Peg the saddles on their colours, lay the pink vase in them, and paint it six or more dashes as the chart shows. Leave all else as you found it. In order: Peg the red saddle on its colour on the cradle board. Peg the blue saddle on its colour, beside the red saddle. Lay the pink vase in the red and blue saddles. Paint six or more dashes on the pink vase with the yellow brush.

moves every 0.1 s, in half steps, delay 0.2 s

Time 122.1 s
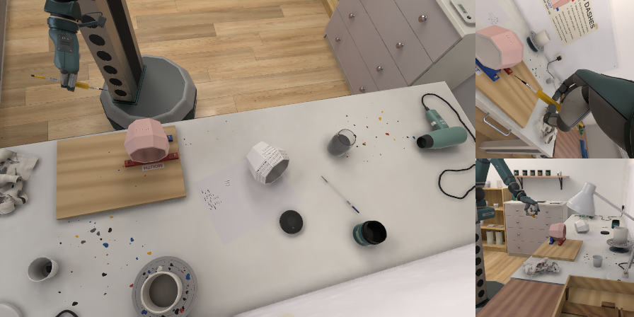C566 R406666368471592474523480405003t518531606i519555608m506542569e418560472

R493548481504514485500
R493558477505516482500
R492570473507520477500
R492580469508524474500
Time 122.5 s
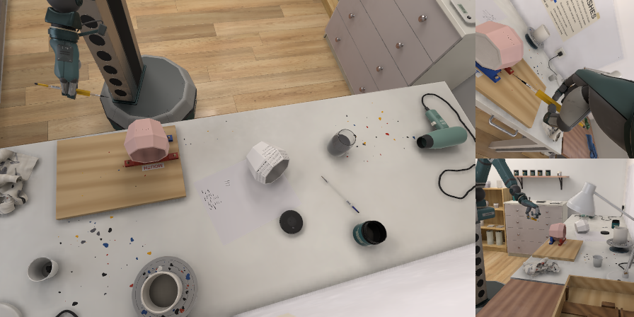C566 R406671366476594478516481403003t518531606i519555608m506542569e417563466

R489586468509526473500
R489588468509528473500
R489588468508528474500
R490586469508528474500
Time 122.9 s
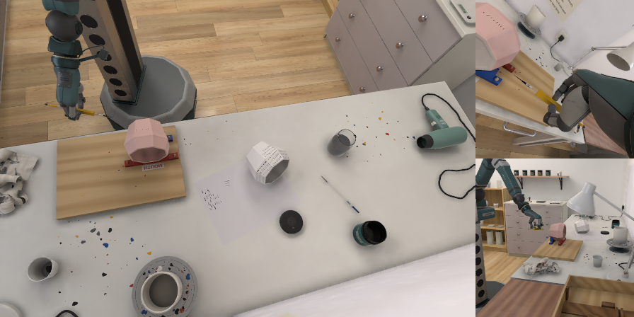C566 R404689359492599488495487401003t518531606i519555608m506542569e415572453

R491578471507526477500
R491570476507524481500
R493562481505516487500
R497554488503510492500
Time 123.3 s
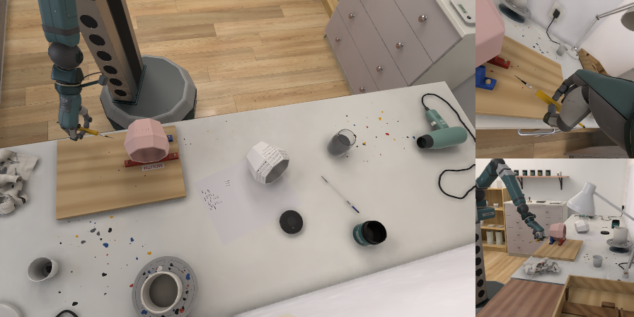C566 R403707353507600494474496404003t518531606i519555608m506542569e412585441

R497544495500506496500
R497534499500502500500
R500518500501492506500
R502506499503484512500
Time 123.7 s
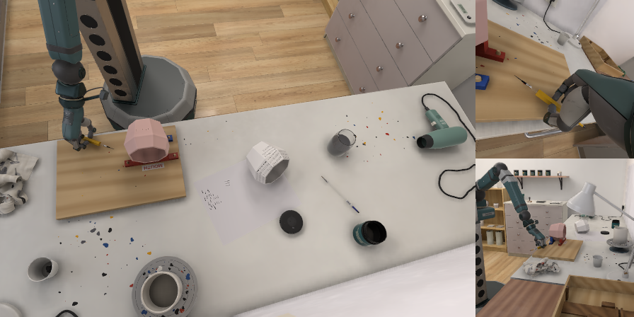C566 R403717351513599496467500406003t518531606i519555608m506542569e411595434

R503500501505478515500
R503500501504474518500
R504500498503470521500
R504500498503470521500
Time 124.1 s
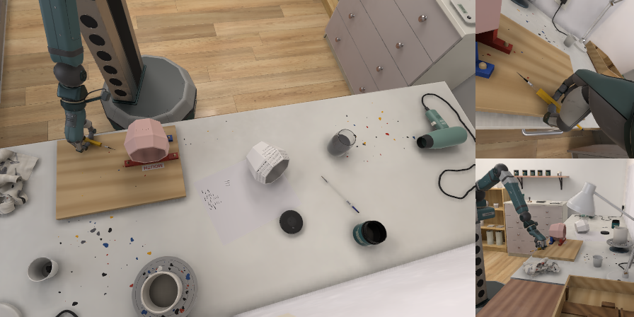C566 R403719351505600499479500402003t518531606i519555607m506542569e411596433

R502502499503470521500
R503502501501470521500
R503502501500470522500m500499501
R503502501499472521500
